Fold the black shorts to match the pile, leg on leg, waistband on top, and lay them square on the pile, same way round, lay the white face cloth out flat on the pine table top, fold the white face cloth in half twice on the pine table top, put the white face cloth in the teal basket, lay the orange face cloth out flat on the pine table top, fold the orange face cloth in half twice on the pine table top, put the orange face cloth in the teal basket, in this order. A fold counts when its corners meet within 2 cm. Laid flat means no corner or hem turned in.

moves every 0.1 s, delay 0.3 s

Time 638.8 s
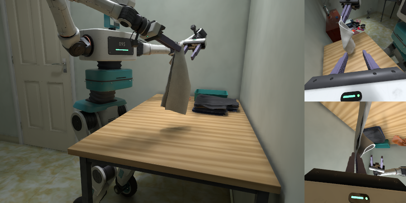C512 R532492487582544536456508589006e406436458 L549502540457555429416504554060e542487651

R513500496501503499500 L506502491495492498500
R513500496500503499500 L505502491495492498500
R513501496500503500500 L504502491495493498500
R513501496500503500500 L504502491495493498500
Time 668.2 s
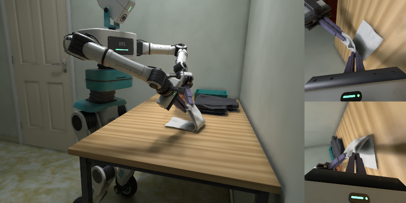C512 R540561482553560559446578468006e435492446 L551561502514565426474575561006e551489622

R489512504496498500500 L489510504502501498500
R489511504496498500500 L489509504502501498500
R490511504495498500500 L489510504503501498500
R490512505495498500500 L490510504
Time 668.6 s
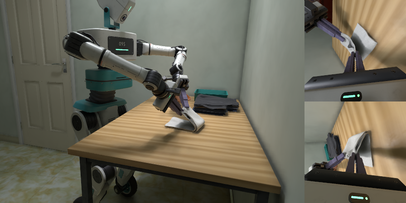C512 R536565484552564557448576461006e433491445 L546565504515567427477574563006e551493622

R490512504496498500500 L491510504502500498500
R490511503496498500500 L491510505502501498500
R491511504496499500500 L491509504502501498500
R492511504497499500500 L491509504
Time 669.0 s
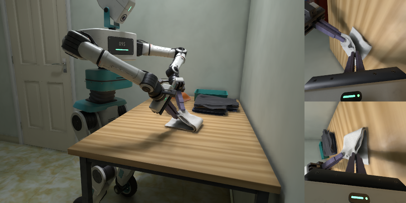C512 R531570486550568554450574455006e431490444 L541569506516569429479572566006e551495621

R493510503498499500500 L493507503501500499500
R494508502 L495506502
R496506501499499500500 L496504502501500499500
R498505501 L497503502
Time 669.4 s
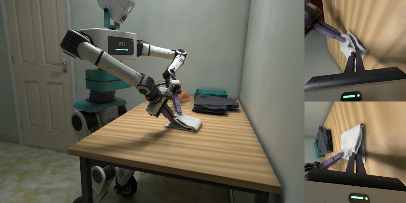C512 R527575487549570552450571450006e430490443 L537573508517570431482571568006e551499620

hold
R499501501499500500500
hold
hold
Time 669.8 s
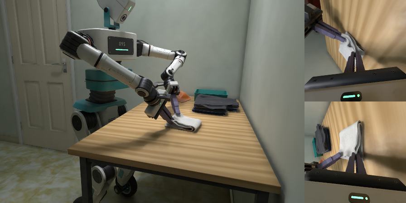C512 R526578488549571551451571449006e430491443 L536575509518571431482571568006e550500620

hold
L500500500500500500512
R501499500
hold
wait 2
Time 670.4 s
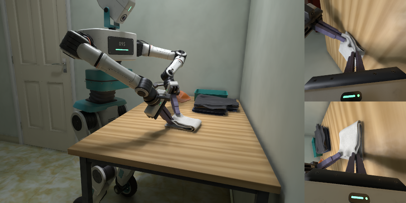C512 R526578488549571551451571449006e430490443 L536575509518570431482571568006e550500620

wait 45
L500500499500500500517
R501500499 L501498498
L501496496
L501495495
L502495495
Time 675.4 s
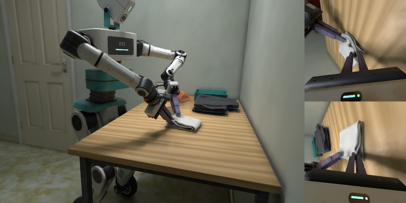C512 R526578488549571551451571449006e430490443 L536575509518571431482571568018e550500620

R501501500 L502495496
hold
R501500499 L499499503502500501500
L498500508503501501500
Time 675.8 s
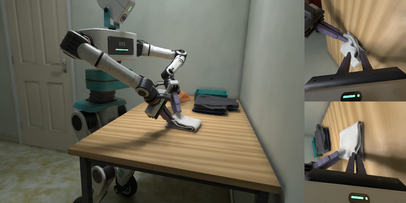C512 R526578488549571551451571449006e430490443 L536573507518571431482571568035e551499618

L497500513504500501500
L496500516505500501500
L495499516506500501500
L496499514507500502503e501485498
